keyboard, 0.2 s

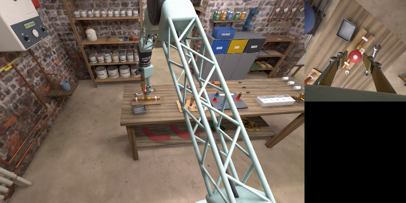R -55 679 865, 0 100 0, -55 0 83, 68. Camera 815, 0 68 73, 100 0 0

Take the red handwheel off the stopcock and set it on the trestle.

> f1 x40
